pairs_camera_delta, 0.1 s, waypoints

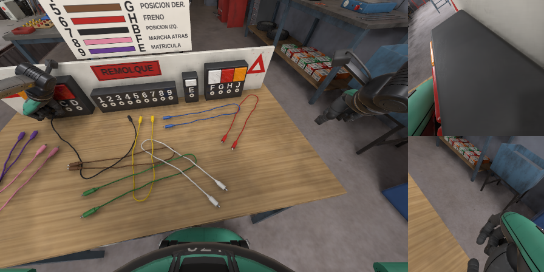R 351 -55 437, -17 43 89, 77 -51 39, 13, tips 17 27 106, 17 67 107, 6 43 74, -10 40 66, -21 39 60. L -601 -83 595, -3 49 87, 99 -8 8, 1, tips 15 -35 106, 19 -56 108, 6 -45 62, -10 -44 56, -22 -42 51. Base. Head 0 46. Camera 451, 0 -61 -79

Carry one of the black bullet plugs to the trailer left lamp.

R: position x=+0 y=+0 z=+1 grip=+1 thumb thumb_x=-1 thumb_y=-1 thumb_z=+0 index index_x=+0 index_y=+0 index_z=+0 middle middle_x=+0 middle_y=+0 middle_z=+0 ring ring_x=+0 ring_y=+0 ring_z=+0 little little_x=+0 little_y=+0 little_z=+0 | L: position x=+2 y=-1 z=+1 rotation rx=-0.2 ry=+0.3 rz=+0.1 grip=+3 thumb thumb_x=-2 thumb_y=+2 thumb_z=+0 index index_x=+0 index_y=-3 index_z=+0 middle middle_x=+0 middle_y=+1 middle_z=+1 ring ring_x=+0 ring_y=+0 ring_z=+0 little little_x=+0 little_y=+0 little_z=+0 | head pan=+0.3 tilt=-0.4
